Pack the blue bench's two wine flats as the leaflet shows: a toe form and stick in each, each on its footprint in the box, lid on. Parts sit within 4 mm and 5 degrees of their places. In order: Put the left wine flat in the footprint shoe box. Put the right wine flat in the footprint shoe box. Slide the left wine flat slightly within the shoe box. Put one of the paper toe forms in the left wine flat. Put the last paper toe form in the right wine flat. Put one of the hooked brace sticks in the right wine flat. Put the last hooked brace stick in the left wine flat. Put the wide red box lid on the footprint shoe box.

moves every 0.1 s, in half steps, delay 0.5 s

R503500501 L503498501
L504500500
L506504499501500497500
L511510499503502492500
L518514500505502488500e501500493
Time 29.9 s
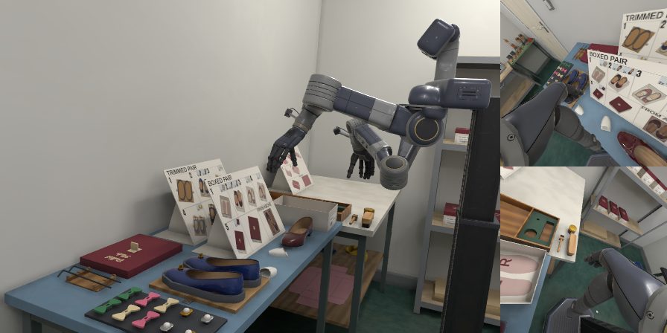C510 R620575690487599500569509572096t515488623i521606624m504606625r487607622l472604602e629556603 L536559622502599514581490558096t515512623i521394624m504394625r487393622l472396602e555494554

L525520501505504484500e501498488
L532524502507504478500e500502487
L541530501511504474500e500506482
L548530502514502470500e501506475
L554528504518502466500e502506472
L559526506521500462500e502506470
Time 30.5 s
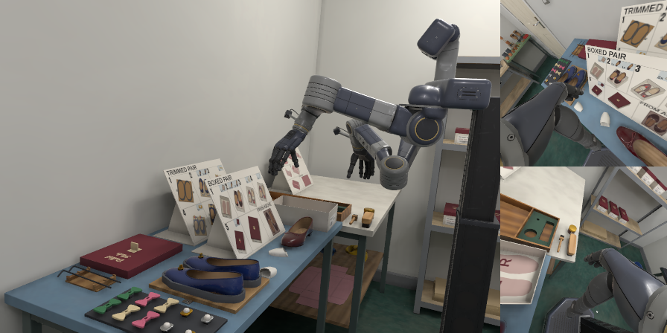C510 R620576691487599500569509572096t515488623i521606624m504606625r487607622l472604602e629556603 L538560622506599515580486558096t515512623i521394624m504394625r487393622l472396602e555495552

L564522510525498460500e503506467
L568512515528496459500e505508466
L570502518532492457500e506510463
L566492524535486455500e507512461
L560480530539480453500e509510457
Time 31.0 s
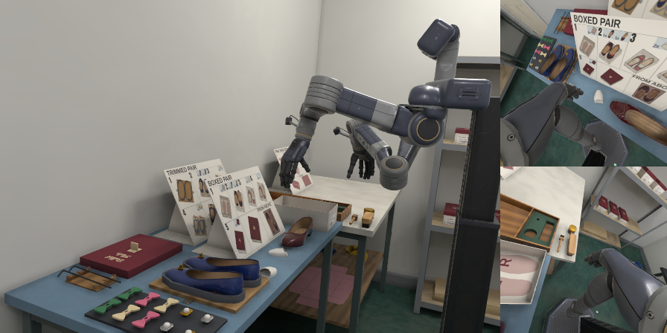C510 R620576691487599500569509572096t515488623i521606624m504606625r487607622l472604602e629556603 L550569623533591526575458552096t515512623i521394624m504394625r487393622l472396602e555496547

L549468531542474454500e512510458
L532456533543468456500e514512452
L513448534543460458500e517512449
L491444531542452458500e519512450
L469444523541446461500e522512451
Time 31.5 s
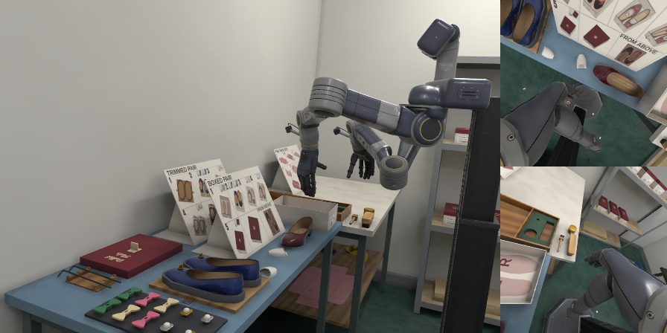C510 R620576691487599500569509572096t515488623i521606624m504606625r487607622l472604602e629556603 L569570628561561551547420538096t515512623i521394624m504394625r487393622l472396602e557498537

L447450511537440463500e525516447
L427458497531434464500e526514451
L411474480525428465500e529512451
L403492460516424465500e532512452
L402512440509424464500e534514453
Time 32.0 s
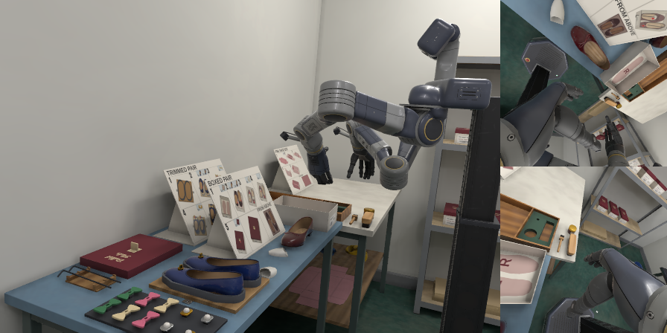C510 R620576690487599500569509572096t515488623i521606624m504606625r487607622l472604602e629556603 L575556638552508585500400509096t515512623i521394624m504394625r487393622l472396602e561500524

L406530422501424463500e535512455
L420552406496426462500
L441568393490428458500e538514460
L466582385483434455500e538508465
L493590380478440453500e539506467
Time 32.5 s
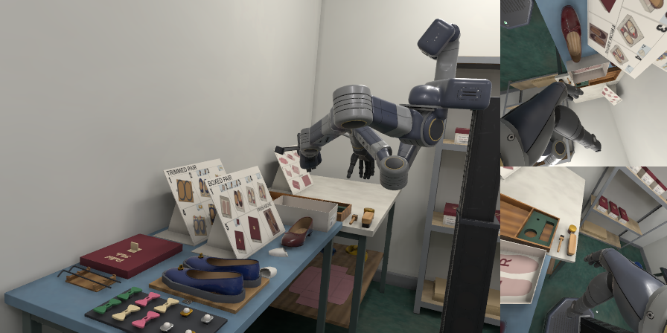C510 R620576690487599500569509572096t515488623i521606624m504606625r487607622l472604602e629556603 L551546636487476596474407473096t515512623i521394624m504394625r487393622l472396602e568503510

L519594383476446449500e538508469
R503500501 L544592388474452446500e537508472
L569586397476458445500e536504475
L589576410478464444500e536506477
L602566423480470443500e533510481
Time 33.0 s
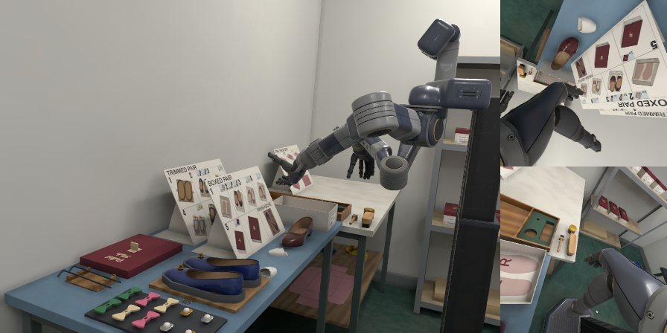C510 R620576690487599500569509572096t515488623i521606624m504606625r487607622l472604602e629556603 L529563608424499565464417457096t515512623i521394624m504394625r487393622l472396602e579506499

L611552436483476444500e530508485
L613538449486482446500e530504485
L612524461489486447500e526504489
L607514472491490451500e523508488
L600504480493492456500e520506492
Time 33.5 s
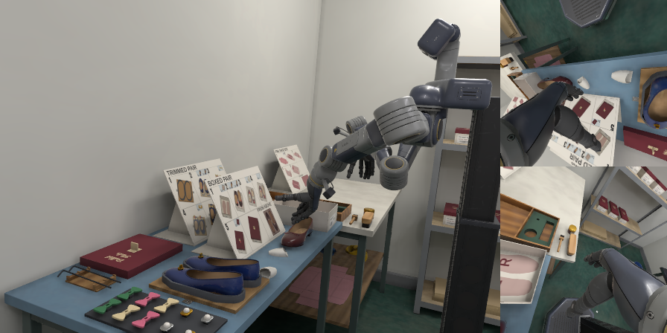C510 R620576690487599500569509572096t515488623i521606624m504606625r487607622l472604602e629556603 L542589576417551523444430456096t515512623i521394624m504394625r487393622l472396602e590509490

L590498488498494461500e520506494
L579492491498496465500e517506494
L567488495499498471500
L555490499502500477500
L542492499502500481500
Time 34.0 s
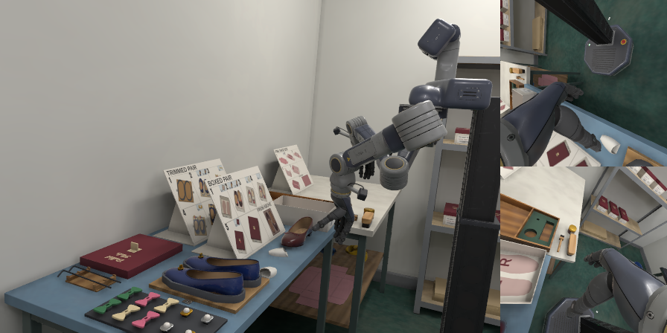C510 R620575690487599500569509572096t515488623i521606624m504606625r487607622l472604602e629556603 L573600561451587504422458453096t515512623i521394624m504394625r487393622l472396602e599511486

L530492501500498487500
L516494501
hold
L503500501500500500500
hold
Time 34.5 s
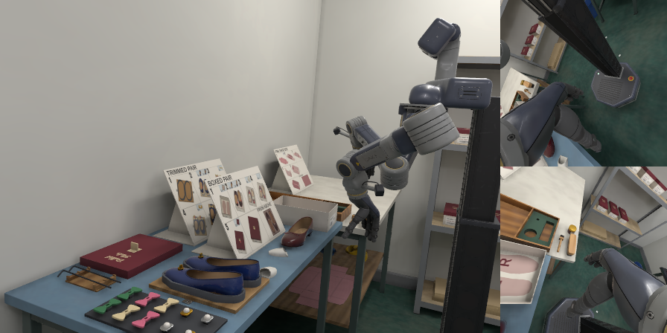C510 R620576690487599500569509572096t515488623i521606624m504606625r487607622l472604602e629556603 L594599559479598502414482451096t515512623i521394624m504394625r487393622l472396602e605512484

hold
hold
hold
L504498503
hold
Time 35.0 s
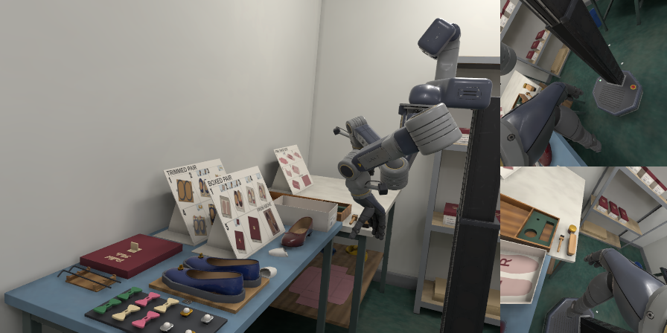C510 R620576690487599500569509572096t515488623i521606624m504606625r487607622l472604602e629556603 L598598558485599501414488451096t515512623i521394624m504394625r487393622l472396602e605512484

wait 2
B502502496
B509508487
B518516475
B526524462
B533530451
B540535442
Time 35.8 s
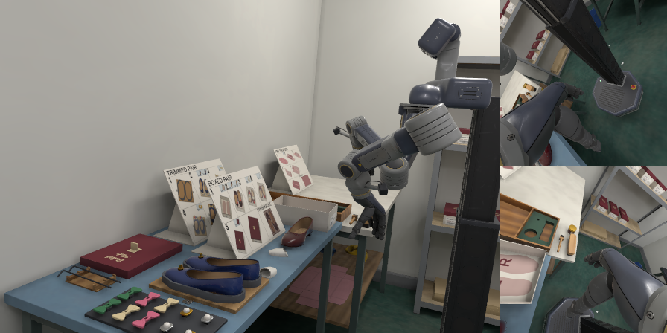C510 R620575690487599500569509572096t515488623i521606624m504606625r487607622l472604602e629556603 L598598559485599502414488451096t515512623i521394624m504394625r487393622l472396602e605512484

B545538435
B548541431
B549542429
B549541430
B547539433
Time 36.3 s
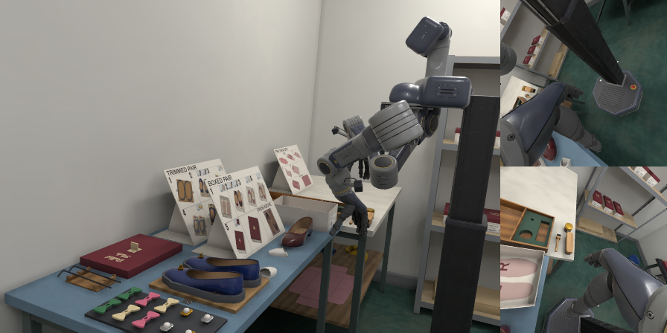C510 R618575690487599501576509564096t515488623i521606624m504606625r487607622l472604602e617556603 L582598562485599503409487461096t515512623i521394624m504394625r487393622l472396602e579512487

B542536439
B536532447
B530526456
B522520467
B513512480
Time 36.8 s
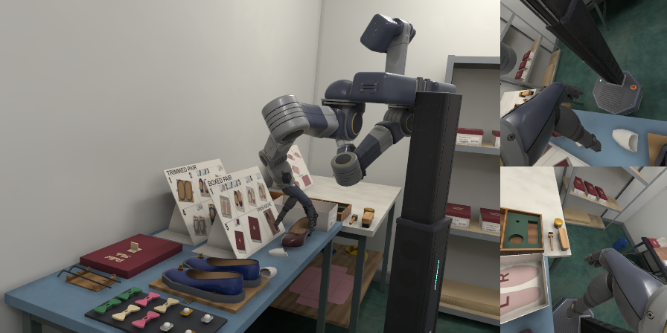C510 R609575692488599505590509542096t515488623i521606624m504606625r487607622l472604602e587556608 L542598577487599507402488485096t515512623i521394624m504394625r487393622l472396602e521512505

hold
hold
hold
hold
hold
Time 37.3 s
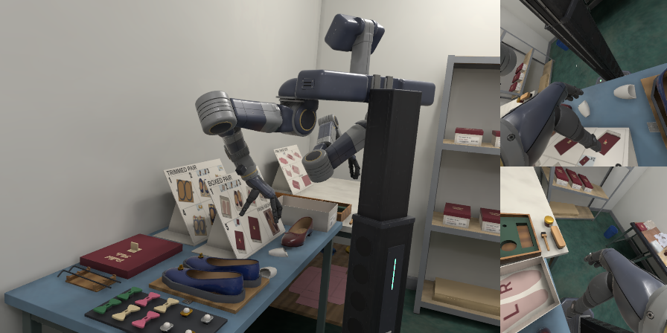C510 R605576695489599507597509524096t515488623i521606624m504606625r487607622l472604602e567556616 L516598595489599509401488504096t515512623i521394624m504394625r487393622l472396602e483512527

hold
hold
hold
hold
hold
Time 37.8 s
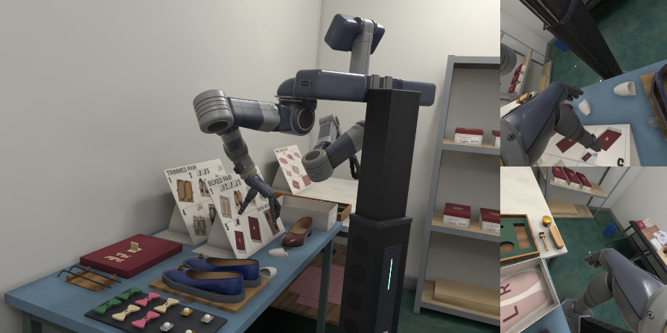C510 R606575694489599507597509523096t515488623i521606624m504606625r487607622l472604602e566556616 L516598595488599509401488505096t515512623i521394624m504394625r487393622l472396602e481512529

hold
R496498502
R488496509502498504500
R479492516507496508500
R470488524509492512500e496498511
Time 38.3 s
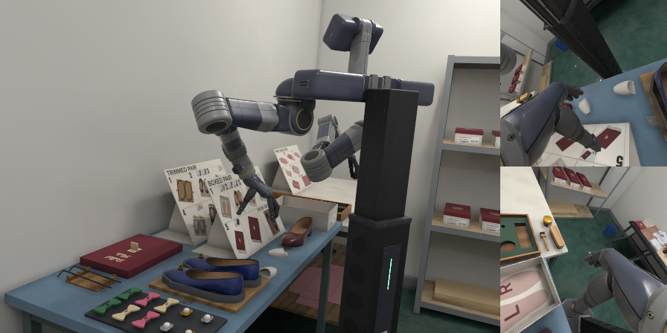C510 R605575695489599507597509523096t515488623i521606624m504606625r487607622l472604602e566556616 L515598596488599509401488505096t515512623i521394624m504394625r487393622l472396602e481512529

R456482532509490517500e492498521
R445474540512488519500e489494524
R433466547517486522500e489490524
R424454551520484525500e487488527
R416440553521482528500e486488536
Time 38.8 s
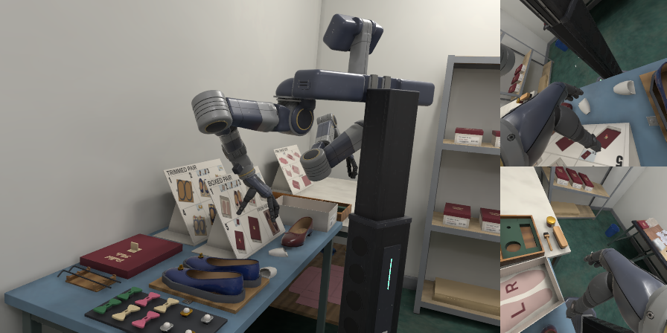C510 R602575697486599509596511525096t515488623i521606624m504606625r487607622l472604602e565555617 L515598596488599509401488505096t515512623i521394624m504394625r487393622l472396602e481512529

R411428555523480527500e486488540
R406414554527478529500e487486543
R404400551530474529500e488484549
R402386545531472527500e487482550
R403374536533472526500e490480557
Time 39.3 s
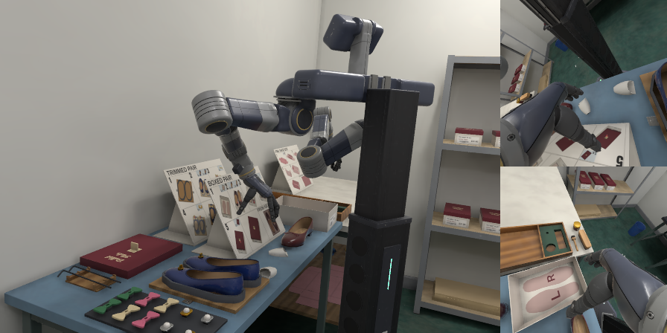C510 R584566709467593519589524539096t515488623i521606624m504606625r487607622l472604602e562553623 L515598596488599509401488505096t515512623i521394624m504394625r487393622l472396602e481512529

R404366525534470525500e493480560
R410364512535468520500e497480565
R414364501536466514500e500478567
R417370491536466509500e504476569
R421380480535468504500e509476572
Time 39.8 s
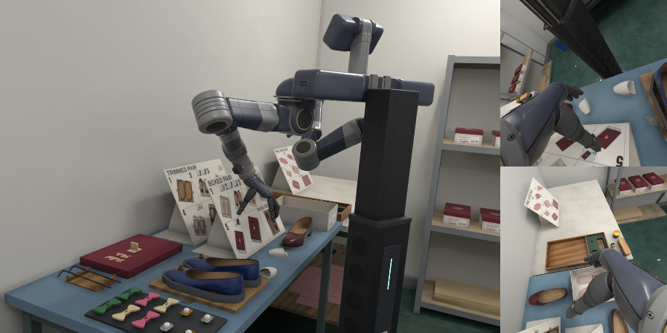C510 R556541724440575529570531564096t515488623i521606624m504606625r487607622l472604602e558549636 L515598596488599509401488505096t515512623i521394624m504394625r487393622l472396602e481512529

R426394471533468498500e513472573
R428414468531470495500e520474574
R434436466528472488500e523474571
R441458470523476484500e530472573
R449478477519480479500e536470574
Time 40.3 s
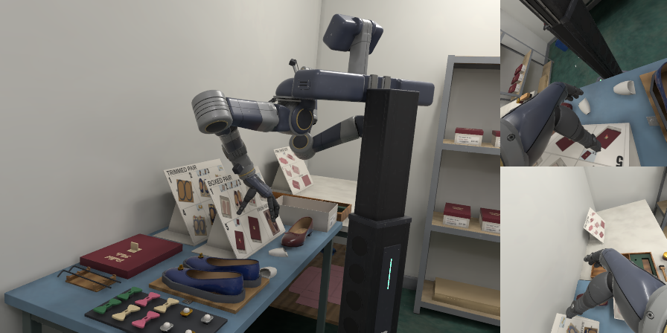C510 R530504727422555529543515589096t515488623i521606624m504606625r487607622l472604602e557542654 L515598596488599509401488505096t515512623i521394624m504394625r487393622l472396602e481512529

R457500487515482474500e539470569
R464520498512486472500e540470562
R474536508508492470500e546470561
R486546520505496468500e547472555
R498554531502500469500e547468550
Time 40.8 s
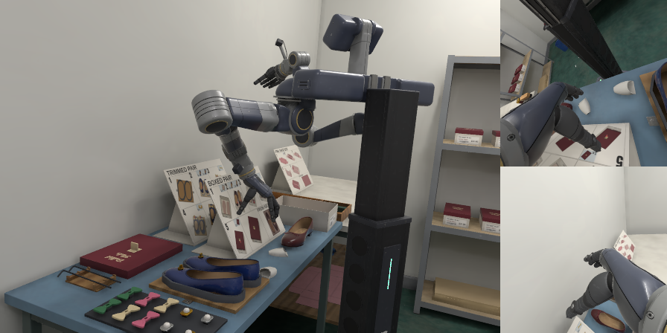C510 R510483719421556523519486597096t515488623i521606624m504606625r487607622l472604602e563534674 L515598596488599509401488505096t515512623i521394624m504394625r487393622l472396602e481512529

R509560540499504469500e547474543
R519562548496508470500e545474538
R527560550494510474500e544470535
R534556552493512475500e545474531
R540552551492512477500e537476524
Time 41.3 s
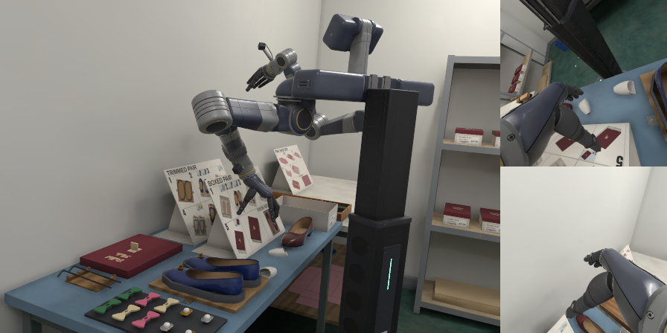C510 R501490720437574522503474596096t515488623i521606624m504606625r487607622l472604602e574525691 L515598596488599509401488505096t515512623i521394624m504394625r487393622l472396602e481512529

R542546547493512480500e533482519
R542540543494512483500e529482517
R539534536494512487500e528480512
R536526530494510490500e522486510
R529518522496508491500e513492505
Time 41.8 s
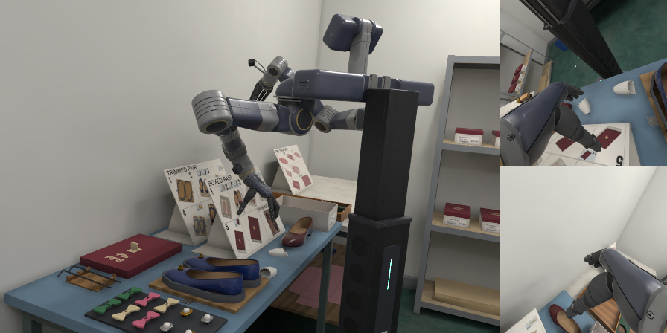C510 R507508733461589523504476597096t515488623i521606624m504606625r487607622l472604602e587518701 L515598596488599509401488505096t515512623i521394624m504394625r487393622l472396602e481512529

R521512515499506495500e511494504
R514506508499504497500
R508502502
hold
hold
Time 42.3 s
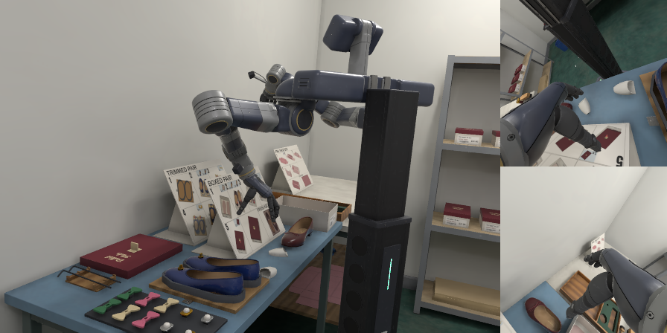C510 R517519744478595521511481598096t515488623i521606624m504606625r487607622l472604602e595513705 L515598596488599509401488505096t515512623i521394624m504394625r487393622l472396602e481512529

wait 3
R505498499
hold
R505498499
hold
hold
R501524498t500504501i500496501m500496500r500496500l500497502
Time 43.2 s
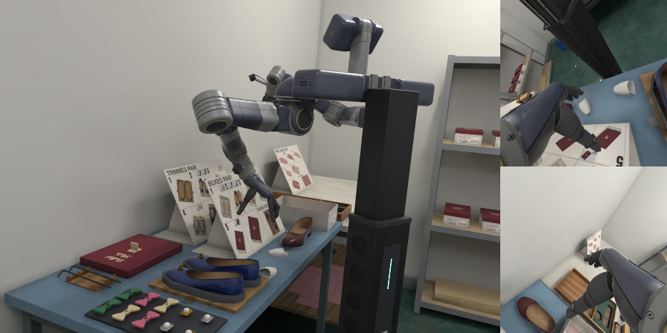C510 R520521746481596520514482597096t515488623i521606624m504606625r487607622l472604602e596512706 L515598596488599509401488505096t515512623i521394624m504394625r487393622l472396602e481512529

R501554498499502502500t500511501i500489501m500488500r500488500l500491504
R499584497498504503500t500510503i500495502m500497501r500494500l500496502
R498604496497506505500t500504500i500497500m500498500r500499500e512560500
R498616496499508509500t500502500i500499500m500499500r500497500l500498501e515566497
R499618495505510512500t501518501i500489501m500493500e518574492
R497620494506512513500t501535499i500484500m500489500e512572486
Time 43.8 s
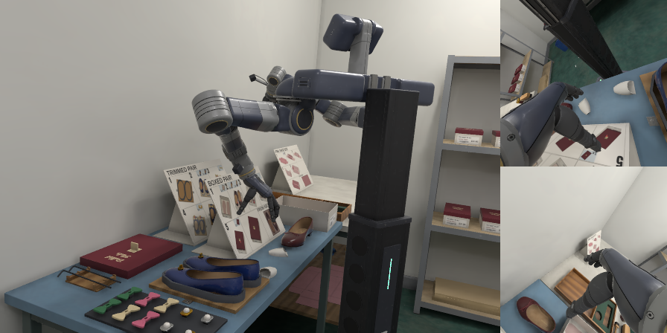C510 R520523746481596520514482597096t515489623i521605625m504606625r487606622l472604602e597514706 L515598596488599509401488505096t515512623i521394624m504394625r487393622l472396602e481512529

R493620492505514512500t502541495i500482499m500488499e505568480
R492620493496514507500t499487498i500510497m500500499e492556477
R491620495484512500500t499473499i500515497e480544475
R492618498473510494500t499484500i500500498m500491500r500485500l501486503e469530473
R491616499467508493500t500494499i500497499m500496501r500493500l500496502e458518473
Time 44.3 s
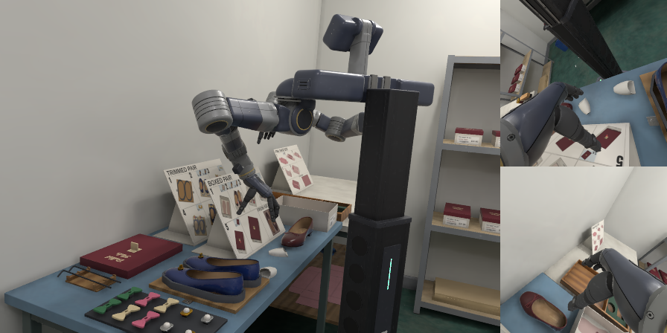C510 R519551745476595522521483596078t515501626i521592628m504597626r488596622l472597606e601531705 L515598596488599509401488505096t515512623i521394624m504394625r487393622l472396602e481512529

R494614499470508492500t500494499i500503499m500503500r500503500l501501500e457514470
R497606498478508494500i500510500e458514469
R498582499488504497500l500505498e468510475
R501554498493502500500t500497500
R502526497497502501500m500501500
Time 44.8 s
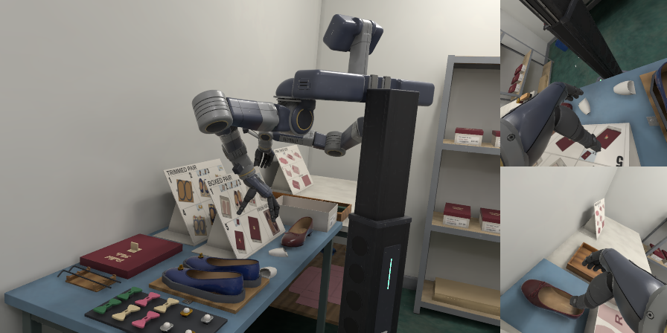C510 R516585744476596516533493594070t515506625i521591626m504591625r488592622l472593607e597545699 L515598596488599509401488505096t515512623i521394624m504394625r487393622l472396602e481512529

R503508499
hold
hold
hold
hold
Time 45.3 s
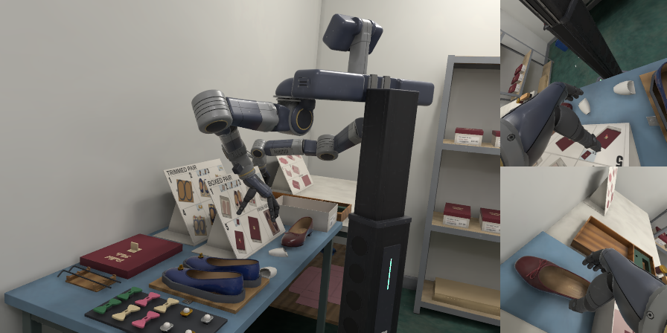C510 R514610743481598499538509592079t515500624i521595626m504594625r488595622l473595607e588548692 L515598596488599509401488505096t515512623i521394624m504394625r487393622l472396602e481511529

hold
R503496499
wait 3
R503522499
R501546498
R503556499
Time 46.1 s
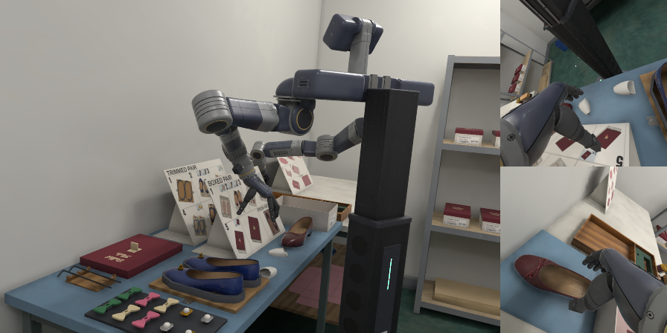C510 R514611743481598499539509592080t515499624i521595626m504594625r488595622l472595607e588548692 L515598596488599509401488505096t515512623i521394624m504394625r487393622l472396602e481512529

R503552499
R503542499
R503530499
R503514499
hold
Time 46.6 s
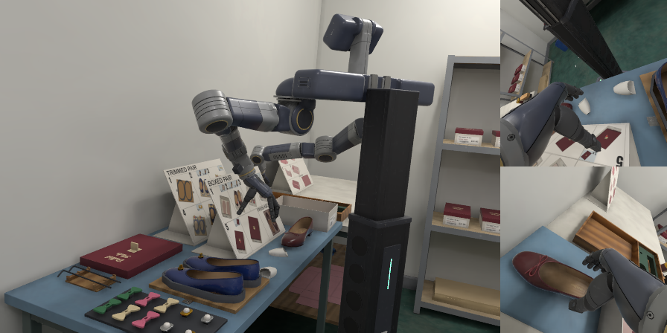C510 R514618743481598498539509592080t515499624i521595626m504594625r488595622l472595607e586549690 L515598596488599509401488505096t515512623i521394624m504394625r487393622l472396602e481512529

hold
hold
hold
R505498499
R505498499500498500500
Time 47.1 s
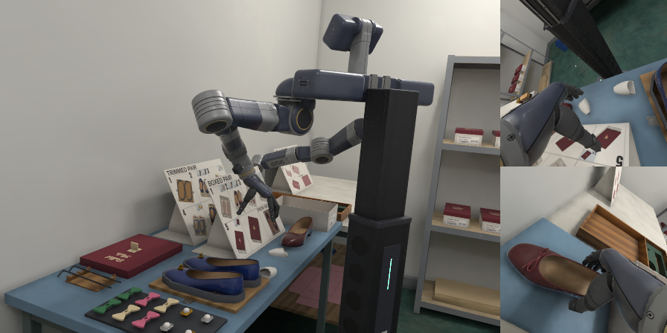C510 R514626743481598499539509592080t515499624i521594626m504594625r488595622l472595607e581551685 L515598596488599509401488505096t515512623i521394624m504394625r487393622l472396602e481512529

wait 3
Rt500505500i500496500m500495500r500496500l500495502
hold
Rt500505500m500495500r500496500l500495502
Rt500505500i500496500m500495500r500496500l500495501
Rt500505500m500495500r500496500
Rt500505500i500496500m500495500r500496500l500497500
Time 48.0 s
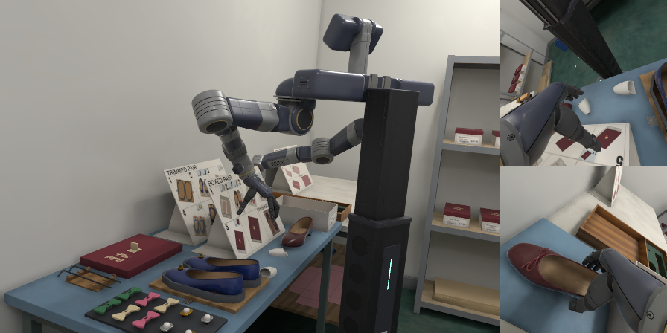C510 R514626743481598498538509592080t515499624i521594626m504594625r488595622l472595607e582551686 L515598596488599509401488505096t515512623i521394624m504394625r487393622l472396602e481512529

Rt500505500i500496500m500495500r500495500l500497499
Rt500504500m500500501r500495500l500496500
Rt500499500i500496500m500501500r500495500l500496500
Rt500499500i500496500r500495500l500495500
Rt500507500i500498500m500497499r500499500l500500499
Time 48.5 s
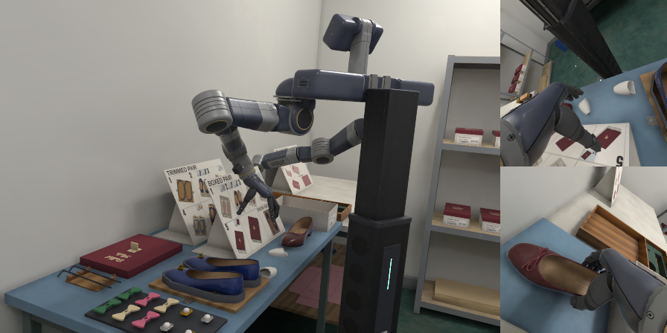C510 R514626743481598498538509592065t515507624i521588626m504586625r488588622l472586610e582551686 L515598596488599509401488505096t515512623i521394624m504394625r487393622l472396602e481512529

Rt501523497i500492499m500493499r500498500l500502500
Rt502537493i500485499m500490499r500496499
Rt503539491i500482498m500490499
R504486500t503539490i500479497m500487498l500498500
R504464500l500497500
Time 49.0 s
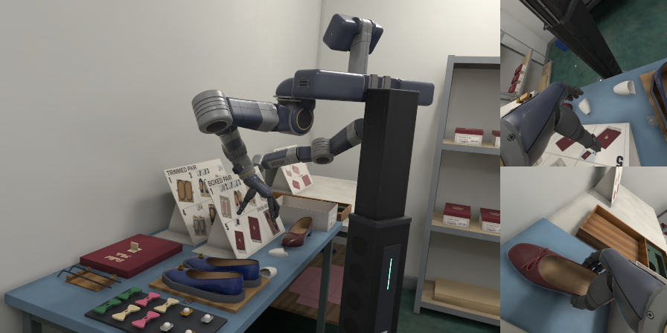C510 R514626743481598499538509592062t515508624i521584626m504586625r488582622l473580609e582551686 L515598596488599509401488505096t515512623i521394624m504394625r487393622l472396602e481512529

R505440499r501494500
R509424496t501538490
R520412489499502502500e542488536
R536400482496502502500e558490540
R558402471495502504500e573502538
R579416463495502504500e585514529
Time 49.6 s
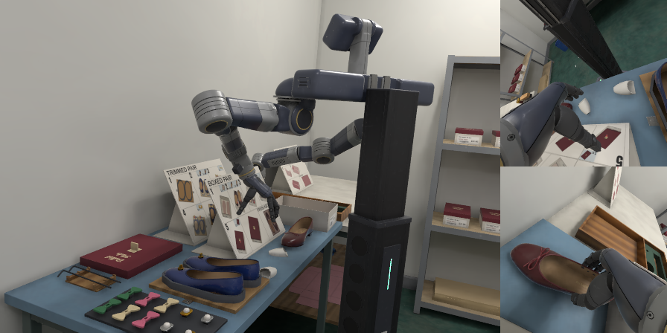C510 R514623743481598498538509592057t516512624i521584626m504584625r487583621l472581609e584551687 L515598596488599509401488505096t515512623i521394624m504394625r487393622l472396602e481512529

R596440454495502504500e592524516
R604464447493502505500e597534503
R608482445493502505500e599544488
R611498444493502505500e598548474
R611508444494502503500e599550460
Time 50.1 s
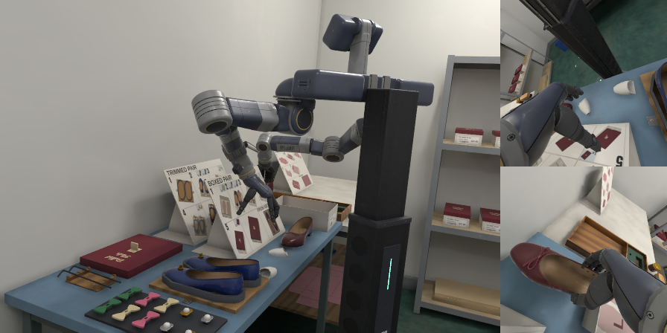C510 R521599739479598498539511591057t516512625i521584626m504584625r488583622l472580609e598550697 L515598596489599509401488505096t515512623i521394624m504394625r487393622l472396602e481512529

R611516444494502503500e599548449
R608522445494502503500e597546436
R604524447494502503500t500538490m501487498e593542422
R589520454e578534425
R564516465496500502500e557522438
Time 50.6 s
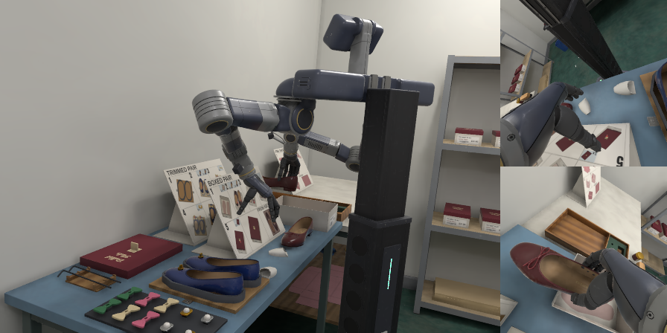C510 R548590725474596494540517590057t516512625i521584626m504584625r488583622l472580609e625560696 L516598596488599509401488505096t515512623i521394624m504394625r487393622l472396602e481512529

R538510478
hold
R504500498
hold
hold
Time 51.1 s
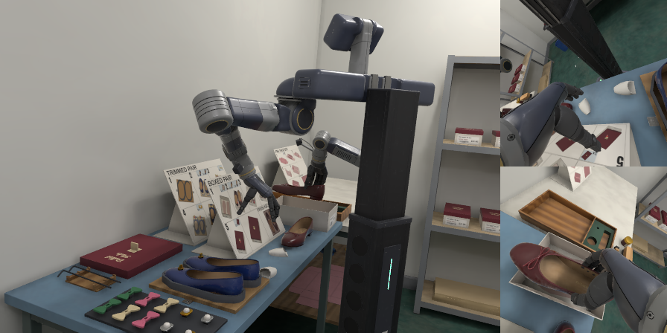C510 R576595711471595490542522588057t516512625i521584626m504584625r488583622l472580609e650571678 L516598596488599509401488505096t515512623i521394624m504394625r487393622l472396602e481512529

hold
hold
R499498497
hold
hold
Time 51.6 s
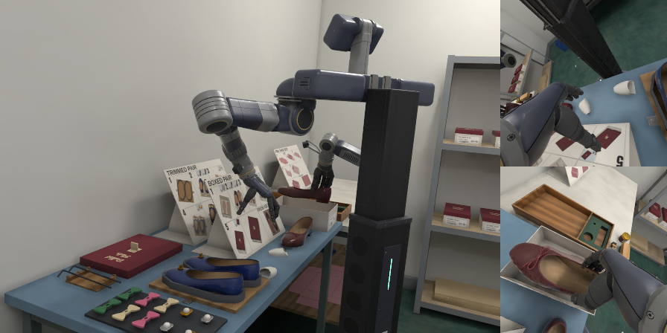C510 R581597709470595489541523588057t516512625i521584626m504584625r488583622l472580609e655573672 L515598596488599509401488505096t515512623i521394624m504394625r487393622l472396602e481512529

hold
hold
R502522497498498499500t499538490
R502548497498496499500
R501562498498496499500e512508475
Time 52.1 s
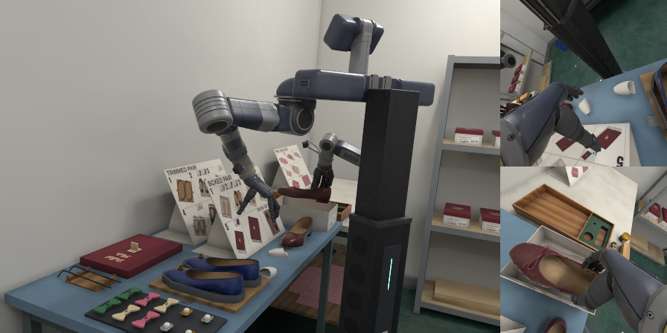C510 R580597708470595489541523588057t516512625i521584626m504584625r488583622l472580609e654573673 L516598596488599509401488505096t515512623i521394624m504394625r487393622l472396602e481512529

R501568498l500498500e513506478
R501570498e510506478
R501566498
R501552498
R502536497
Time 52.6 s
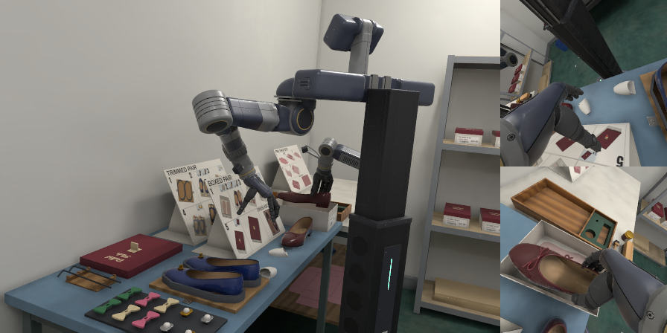C510 R580604708472595487540524589057t515512624i521584625m504584625r488583622l472580609e655574670 L516598596488599509401488505096t515512623i521394624m504394625r487393622l472396602e481512529

R502524497
R502520497
R501512498
hold
Rt504534489i499480497m500488498r500495499l500498500
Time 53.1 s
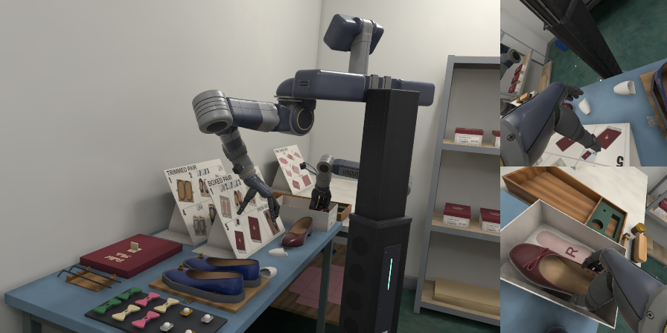C510 R580621708472595487539524589057t515512625i521584625m504584625r488583622l472580609e658576664 L516598596488599509401488505096t515512623i521394624m504394625r487393622l472396602e481512529

Rt504514495i500487497m500488498r500495499
Rt503508498i500488497m500489499l500498500
Rt501508498i500487497m500491499r500496500l500498500
Rt500503498i499494498m500499500r499500500l500499500
Rt500500499i499501500m500505500r500502500l500501500
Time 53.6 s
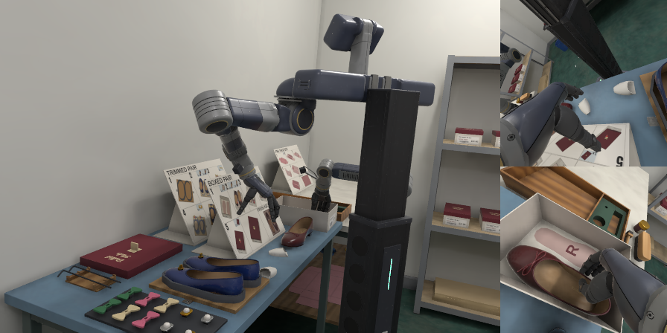C510 R580625708472595487540524589007t514547616i521566623m505572623r488578621l472578609e658576663 L516598596488599509401488505096t515512623i521394624m504394625r487393622l472396602e481512529

Rt500498499i500502500m500507500r500505500l500503500
Rt500497500i500503500m500507500r501505500l500505500
Rt499496501i500504500m500506501r500506500l500505500
Rt499485505i500510501m500509501r500508500l500508500
Rt499471507i500517501m500516501r500514501l500510499
Rt499469507m500512501r500510501l500506500
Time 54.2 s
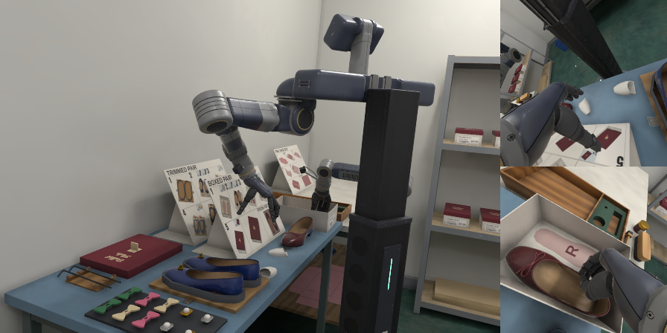C510 R580625708472595487540524589000t517550616i520564624m505564623r488574621l473576609e658576663 L516598596488599509401488505096t515512623i521394624m504394625r487393622l472396602e481512529

Rt499476504r499504500l500501500
Rt500486502r499497500
Ri500502501r499495500
Rt500496500r500497500
hold
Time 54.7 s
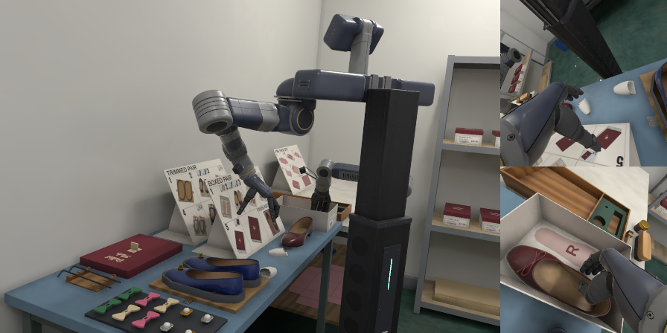C510 R580625708472595487539524589026t516535620i521575625m505578624r488585621l473587609e658576663 L516598596488599509401488505096t515512623i521394624m504394625r487393622l472396602e481512529

hold
hold
hold
R501498498496500502500
R500498496492500502500
